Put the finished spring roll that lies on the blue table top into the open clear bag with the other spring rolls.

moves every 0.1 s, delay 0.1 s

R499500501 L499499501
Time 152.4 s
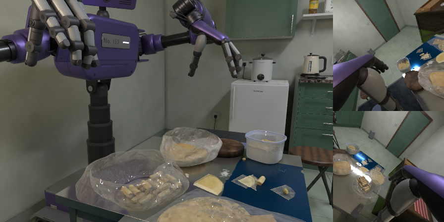C512 R434500410500600500591500459168t526482716i537682718m507683719r478684713l451681680e313507433 L553515541500600500409500541168t526519716i537318718m507317719r478316713l451319680e562458669

R499499501i499500500m500497500
Ri496500500m500466497r500482502l500496502
Ri493500499m501423474r501428488l503461511
Ri492500499m503407433r503398448l510407492
Ri494501499m503435426r504415408l513396443
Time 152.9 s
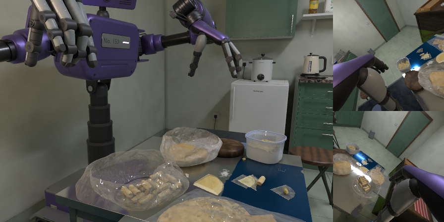C512 R434500410499600500591500459134t526481716i530682718m508602688r478607696l455631690e313507432 L553515541500600500409500541168t526519716i537318718m507317719r478316713l451319680e562458669

Rm503474449r503463421l509435421
Ri499500500m501494481r501494459l502484440
Rm501498489l500501478
Rm500500492r501500497l501501496
Rl501500497
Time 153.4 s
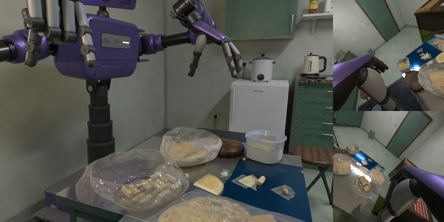C512 R434500410500600500591500459122t526481716i527683717m511576632r482570617l462567610e313507433 L553515541500600500409500541168t526519716i537318718m507317719r478316713l451319680e562458669

Rl501500497
Rl501500497e506494495
Rl501501498e510497494
Rl500501498e510498494
Re508497495
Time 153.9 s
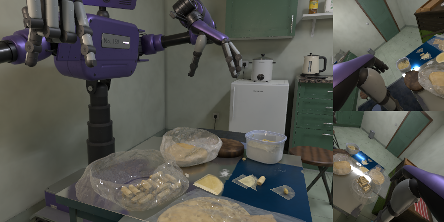C512 R434500410500600500591500459122t526481716i527683717m511576630r483570616l463568606e316509432 L553515541500600500409500541168t526519716i537318718m507317719r478316713l451319680e562458669

Re508497495
Re510497494
Re510498494
Re511497494
Re510497495
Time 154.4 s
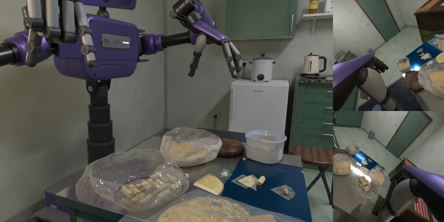C512 R434500410500600500591500459122t526481716i527683717m511576630r483570616l463568605e320514431 L553515541500600500409500541168t526519716i537318718m507317719r478316713l451319680e562458669

Re509498495
Re510498495
Re510499495
Re510498495
Re511499495
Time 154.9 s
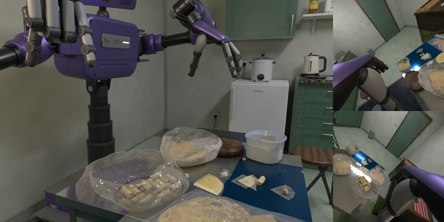C512 R434500410500600500591500459122t526481716i527683717m511576630r483570616l463568605e326518430 L553515541500600500409500541168t526519716i537318718m507317719r478316713l451319680e562458669

Re510500496
Re511501496
Re513500495
Re513500495
Re513501496
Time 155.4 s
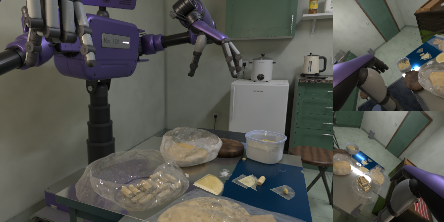C512 R434500410500600500591500459122t526481716i527683717m511576630r483570616l463568605e333523429 L553515541500600500409500541168t526519716i537318718m507317719r478316713l451319680e562458669

Re513501496
Re512500496
Re511500497
R505501501t500508501i500485502
R513504503t500512501i500481502e489486497
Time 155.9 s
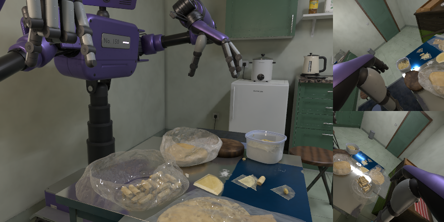C512 R435500410500600500591500459118t526483717i527678718m511576630r483570616l463568605e340526429 L553515541500600500409500541168t526519716i537318718m507317719r478316713l451319680e562458669

R524510506500501500500t500513501i500484501e479474496
R534514507t500513500i500488500e483473495
R541517509499502499500t500513500i499487500e495476493
R545518509499503497500t500513500i500487500e501476492
R545517510t500513500i500488500e503474492
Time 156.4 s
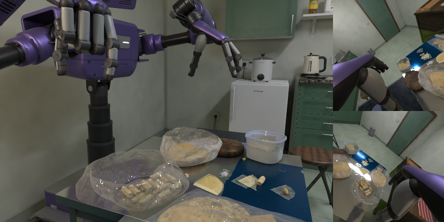C512 R454508414495600500590505456082t526506717i526651719m511576630r483570616l463568605e333510425 L553515541500600500409500541168t526519716i537318718m507317719r478316713l451319680e562458669

R540515509499502494500t500512500i500488500
R534513508499502493500t500511500i500488500
R526510507t500511500i500488500e506491497
R516506505500501493500t500511500i500488494e508504498
R512504504t500510500i500488487e511514498
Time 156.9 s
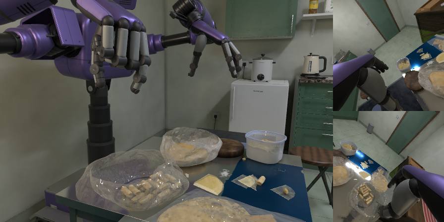C512 R471515417495600500588505454053t526524718i527631718m511576630r483570616l463568605e333492421 L553515541500600500409500541168t526519716i537318718m507317719r478316713l451319680e562458669

R509505502500501495500t500510499i502488480
R507506501500502497500t500510492i502489485e508498497
R506504500t500510487i502490493e502484498
R508502501500501497500t501508485i501490498e511501497
R510501502t502510486i501494500e525525495
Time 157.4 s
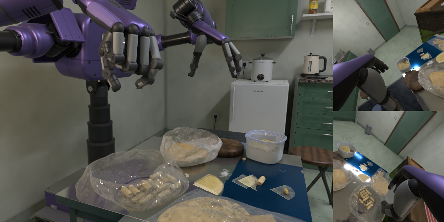C512 R477517418497600500587502452027t527541705i529613698m511576630r483570616l463568605e334487421 L553515541500600500409500541168t526519716i537318718m507317719r478316713l451319680e562458669

R511504503t502510491i500495500
R519509504500501498500t501509495
R530511505500502498500t500506499
R537515509500502499500t500505499
R545518510499503499500t500500501
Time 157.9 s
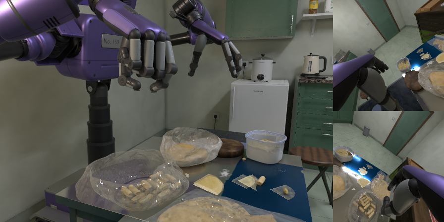C512 R491523421499600501586501449013t529553696i530610699m511576629r483570616l463568605e353504419 L553515541500600500409500541168t526519716i537318718m507317719r478316713l451319680e562458669

R549520510499503499500t500503500i500499499
R550520511499503499500t501502500i501499499
R549519511498503498500
R550519511498503498500
R550520510498503498500
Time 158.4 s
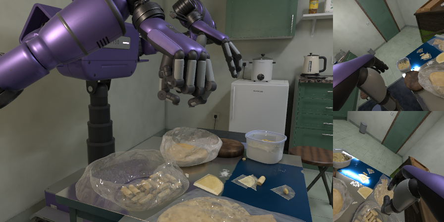C512 R518534426498600502582503443011t530555696i531609698m511576630r483570616l463568605e385518422 L553515541500600500409500541168t526519716i537318718m507317719r478316713l451319680e562458669

R550520510498503497500
R549520510498503497500i499499500
R549519510498503497500
R549520510497503496500
R549522510497502496500
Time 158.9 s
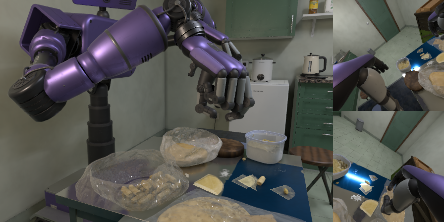C512 R546546431497600502579504439011t530556696i530609698m511576630r483570616l463568605e412525431 L553515541500600500409500541168t526519716i537318718m507317719r478316713l451319680e562458669

R547525510498502496500i501499500
R544529509
R539535508
R533540507
R526544505i499500500
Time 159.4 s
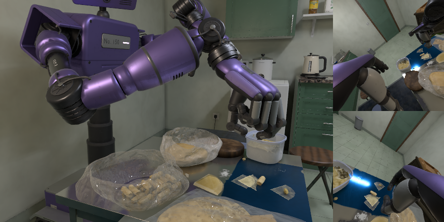C512 R569563436497600502578504438010t530556696i531609698m511576630r483570616l463568605e429530442 L553515541500600500409500541168t526519716i537318718m507317719r478316713l451319680e562458669

R518546504
R510544503
R504535501498501496500
R500525501
R499512500
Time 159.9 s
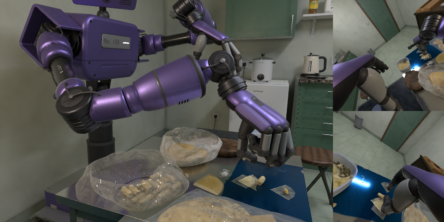C512 R575584437499600501578502437010t530556696i530609698m511576630r483570616l463568605e429539448 L553515541500600500409500541168t526519716i537318718m507317719r478316713l451319680e562458669

hold
hold
hold
hold
hold
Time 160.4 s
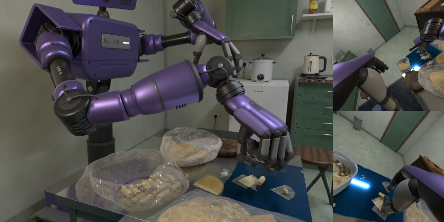C512 R575585437500600500578500437010t530556696i530609698m511576630r483570616l463568605e428540447 L553515541500600500409500541168t526519716i537318718m507317719r478316713l451319680e562458669

R498499501
R498498501
hold
Rm499500500
hold
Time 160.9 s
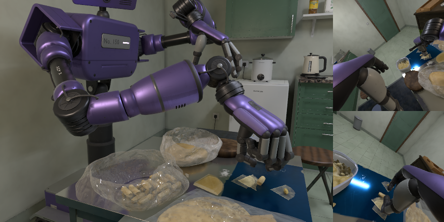C512 R575585437500600500578500437010t530556696i530609698m511576630r483570616l463568605e427540447 L553515541500600500409500541168t526519716i537318718m507317719r478316713l451319680e562458669

Ri501500500
R499504500
R499512500
R499520500
R499523499499500500500
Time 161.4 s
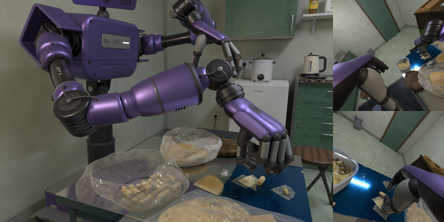C512 R575590437500600501578500437010t530556696i531609698m510576630r483570616l463568605e427542448 L553515541500600500409500541168t526519716i537318718m507317719r478316713l451319680e562458669

R499519499
R499512499
R499505499
hold
R498500501500501500500i499500500
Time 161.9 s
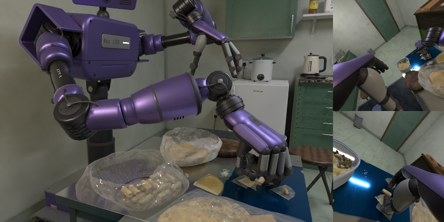C512 R575597436500600500578500437010t530556696i531609698m510576630r483570616l463568605e426544449 L553515541500600500409500541168t526519716i537318718m507317719r478316713l451319680e562458669

hold
R499499501t500501500i499499500
Rt499509500i500491500m501500500
Rt500501499i500498499l501501499
Rt500503499i500497498m501500496r500501496l501501496
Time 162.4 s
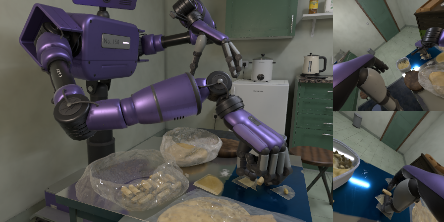C512 R575597436500600500577500437003t529561695i531604698m511576629r483570616l463568605e426544449 L553515541500600500409500541168t526519716i537318718m507317719r478316713l451319680e562458669

Rt500502499i500498498m500499494r500500495l501501495
Rm500499494r500500495l501501495
Rt500501501i500499502m500501504r500500504l500499503
Rt500502501i500498502
R499499500t500503501i500497501
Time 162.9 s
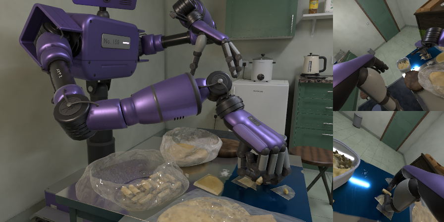C512 R575597436500600500577500437001t529562695i531603698m511576628r483570615l463568604e426544450 L553515541500600500409500541168t526519716i537318718m507317719r478316713l451319680e562458669

Rt500499500i500499500
Rt500502499i500497499m500500499r499500498l500501498
Rt500503498i500496498m500499494r500500495l501501495
Rr500500495
Rm500500494r500500495l501501496
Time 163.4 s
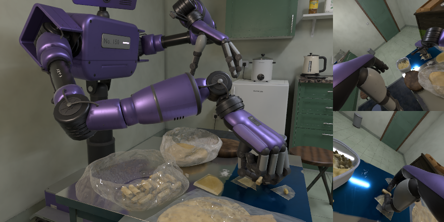C512 R575597436500600500577500437000t529564695i531600697m512576624r483570611l463569600e426545449 L553515541500600500409500541168t526519716i537318718m507317719r478316713l451319680e562458669

Rm500500494r500500495l501501496
Rm500500494r500501495l501501496
Rm500500495r500501495l500501496
Rm500501495r499501495l500501496
Rr499501496l500501496
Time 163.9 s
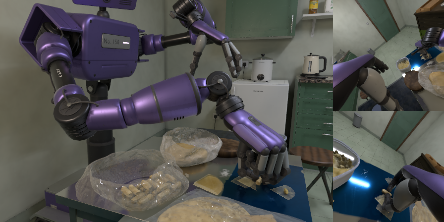C512 R575597436500600500577500437000t529565695i531600697m512576616r483571604l462571594e426545449 L553515541500600500409500541168t526519716i537318718m507317719r478316713l451319680e562458669

Rm500502497r499502497l500501497
hold
Rr500503499
R499494501
R499488501
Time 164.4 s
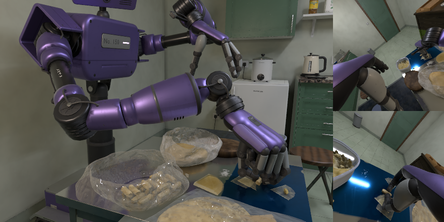C512 R575596436500600500577500437000t529565694i531600697m512578613r483574601l462572591e426544449 L553515541500600500409500541168t526519716i537318718m507317719r478316713l451319680e562458669

R499479500
R500472500
R500470500
R499473500e514486501
R499481500
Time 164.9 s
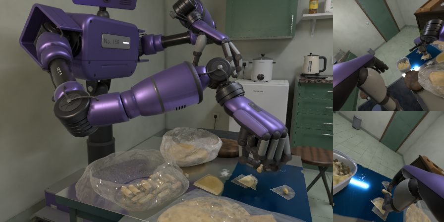C512 R575583436500600499577500437000t529565694i531600697m512578613r483574601l462572591e428540447 L553515541500600500409500541168t526519716i537318718m507317719r478316713l451319680e562458669

hold
hold
R500500501
hold
hold
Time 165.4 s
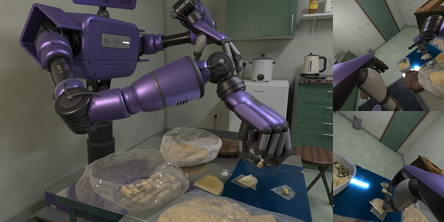C512 R575582436499600500577500437000t529565694i531599697m512578613r483574601l462572591e429538447 L553515541500600500409500541168t526519716i537318718m507317719r478316713l451319680e562458669

R499498501
R499498501
hold
hold
hold
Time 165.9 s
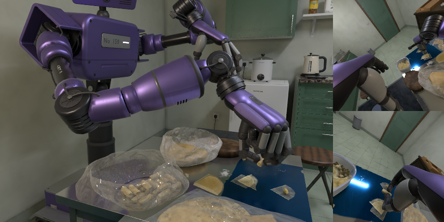C512 R575581436500600500577500437000t529565694i531599697m512578613r483574601l462572591e429538447 L553515541500600500409500541168t526519716i537318718m507317719r478316713l451319680e562458669

hold
R499489500
R497477500
R492464499
R486459498
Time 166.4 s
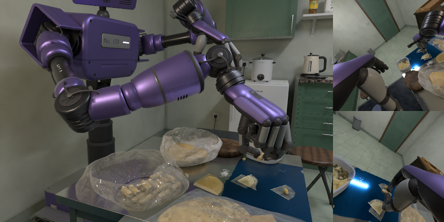C512 R574573436500600499577499437000t529565694i531599697m512578613r483574601l462572591e429536446 L553515541500600500409500541168t526519716i537318718m507317719r478316713l451319680e562458669

R474460495
R462467492501502501500e486489486
R452478490501504501500
R448489489502504502500
R446498489503504503500
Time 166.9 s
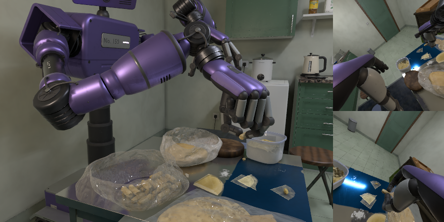C512 R553557432503600498574496433000t529565694i531599697m512578613r483574601l462572591e413533436 L553515541500600500409500541168t526519716i537318718m507317719r478316713l451319680e562458669

R446501488502504504500
R445501488502505504500
R445500488502506504500
R445501488502506504500e468493490
R445502488502505505500
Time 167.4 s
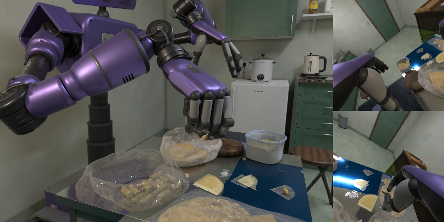C512 R524557425504600498567496426000t529565694i531599697m512578613r483574601l462572591e386533429 L553515541500600500409500541168t526519716i537318718m507317719r478316713l451319680e562458669

R445501488502505505500
R445500488502505504500
R444501488502505504500
R445502488501505504500
R452506488
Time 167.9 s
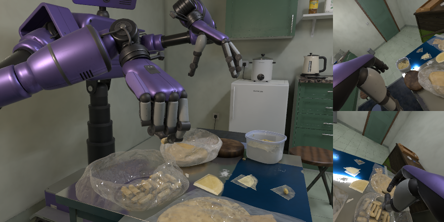C512 R495558419503600499560497420000t529565694i531599697m512578613r483574601l462572591e356523424 L553515541500600500409500541168t526519716i537318718m507317719r478316713l451319680e562458669

R460510490502502504500
R464514491e475481499
R468519492
R473524493500501502500e482481500
R475530494e487482500
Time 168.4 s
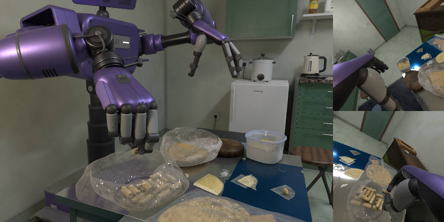C512 R478567416501600500560500420000t529565694i531599697m512578613r483574601l462572591e333503423 L553515541500600500409500541168t526519716i537318718m507317719r478316713l451319680e562458669

R481536494e495500502
R488539496e502520503
R492534498e507536505
R495525500e508539505
R497516500e509537505
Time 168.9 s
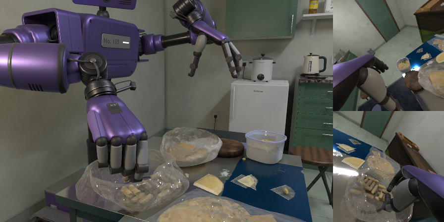C512 R474585414500600501559501420000t529565694i531599697m512578613r483574601l462572591e329499424 L553515541500600500409500541168t526519716i537318718m507317719r478316713l451319680e562458669

R497512500e509532504
R498506499
hold
hold
hold
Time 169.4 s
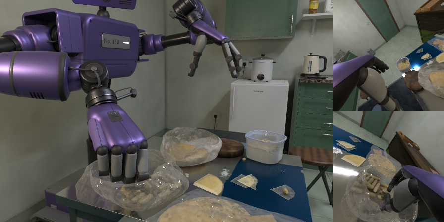C512 R474589415500600500559500419000t529565694i531599697m512578613r483574601l462572591e329502424 L553515541500600500409500541168t526519716i537318718m507317719r478316713l451319680e562458669

hold
hold
R496500499
R496501498
R496500498
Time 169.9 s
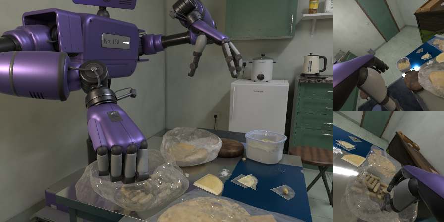C512 R474589414500600500559500419000t529565694i531599697m512578613r483574601l462572591e329502424 L553515541500600500409500541168t526519716i537318718m507317719r478316713l451319680e562458669

hold
hold
hold
Rr499500500l500500501
Rt501499500i500501500m499498505r500499503l501498504
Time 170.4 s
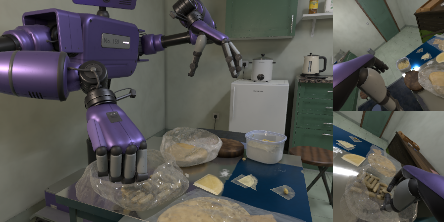C512 R474589414500600500559500419000t529565694i531599697m512578613r483574601l462572591e329501424 L553515541500600500409500541168t526519716i537318718m507317719r478316713l451319680e562458669

Rt500495501i499505501m499499506r500496510l501498505
Rt500494501i499506501m499499514r500498507l501497510
Rt500495501
Rm500500509r500500504l501499507
hold
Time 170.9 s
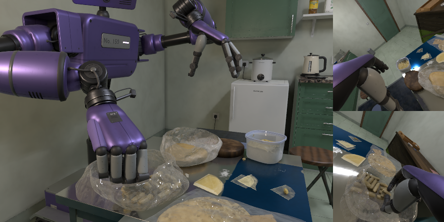C512 R474589414500600500559500419006t529559696i530607699m511576627r483572610l462568602e329501424 L553515541500600500409500541168t526519716i537318718m507317719r478316713l451319680e562458669

Rm500500503r500500504
R497496499r500500503
R497489499r500499503
R497479499
R496469500m499501500
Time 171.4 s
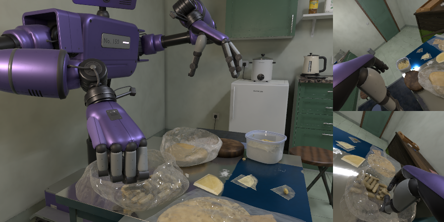C512 R474585414500600500559500419006t529558696i530607698m511575630r483570615l463568604e329498424 L553515541500600500409500541168t526519716i537318718m507317719r478316713l451319680e562458669

R496461499t500493500i500506499
R495454498t499488500i499511499
R494451497500501501500e509504497
R493452497e510512498
R494458498e511521498
